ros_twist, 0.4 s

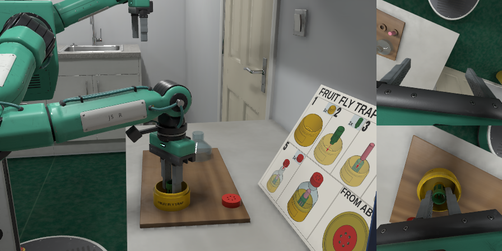R 352 -609 54, -1 0 -100, -34 94 0, 25. L 416 -81 349, 0 0 -100, 0 100 0, 110. Camera 108 -1362 461, 34 89 -31, 94 -35 0

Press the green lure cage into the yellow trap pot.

right_twist: {linear: {x: 0.002, y: 0.000, z: 0.032}, angular: {x: 0.00, y: 0.00, z: 0.00}}
right_gripper: {position: 0.014}
left_twist: {linear: {x: 0.002, y: -0.001, z: -0.001}, angular: {x: 0.00, y: 0.00, z: 0.00}}
left_gripper: {position: 0.110}
